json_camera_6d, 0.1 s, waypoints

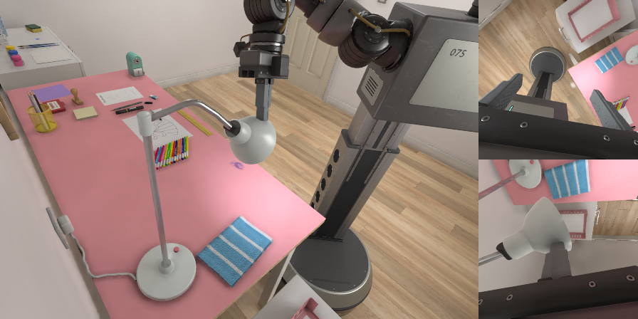R 49 -94 545, -3 95 30, 64 -21 74, 0. L 504 -174 352, -11 75 65, -99 -12 -2, 110. Camera 732, 11 -75 -65
{"right": {"position": [0.049, -0.094, 0.545], "rotation": [-0.771, -0.214, 0.600, 0.636, -0.211, 0.742], "gripper": 0.000}, "left": {"position": [0.504, -0.174, 0.352], "rotation": [-0.062, 0.646, -0.761, -0.992, -0.123, -0.024], "gripper": 0.110}}

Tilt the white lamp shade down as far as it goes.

{"right": {"position": [0.035, -0.057, 0.559], "rotation": [-0.790, -0.198, 0.579, 0.608, -0.134, 0.783], "gripper": 0.000}, "left": {"position": [0.504, -0.173, 0.352], "rotation": [-0.062, 0.646, -0.761, -0.992, -0.123, -0.023], "gripper": 0.110}}
